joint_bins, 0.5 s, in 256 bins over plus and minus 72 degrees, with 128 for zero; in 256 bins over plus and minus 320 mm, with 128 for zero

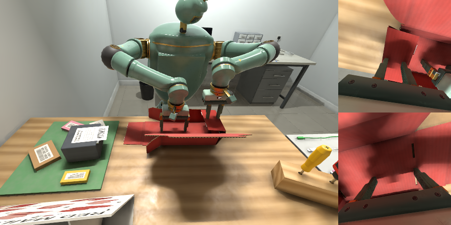R joints 114 20 -109 93 123 -88 98, 537 -74 15, 0 0 -100, -3 -100 0, 100. L joints 121 23 -104 92 134 -101 96, 548 95 96, 1 5 -100, -4 -100 -5, 36. Torso joints 188. Base. Camera 1064 -170 498, -80 11 -59, 9 99 5

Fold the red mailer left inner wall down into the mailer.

128 128 128 128 128 128 128 231 124 143 134 134 125 134 118 176 128 128 128 128
